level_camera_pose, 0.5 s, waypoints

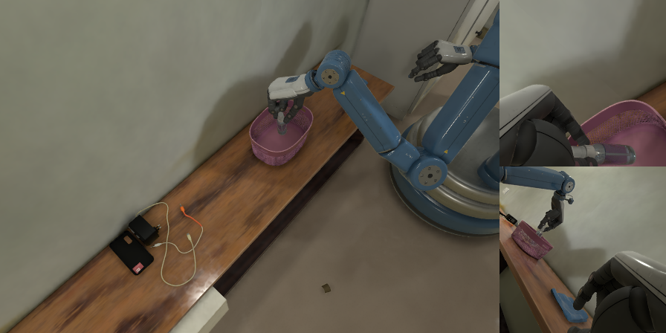R 665 950 1062, -64 77 7, -77 -64 -5, 12, tips 21 43 176, 31 90 178, 2 62 106, -14 57 94, -30 55 84. L 104 882 787, -11 98 -14, 88 3 -48, 6, tips 21 -47 177, 22 -86 178, 9 -64 89, -15 -61 79, -31 -59 72. Camera 1038, 0 84 55, 100 1 0
R666738516436577507423436495012t500500500i500500500m500500500r500500500l500500500 L526720447489598486588503452006t500500500i500500500m500500500r500500500l500500500

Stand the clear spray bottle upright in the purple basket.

Ri499500500m500500499l500500499 L526721447486597480588502452000t502484496i503516495l501500500
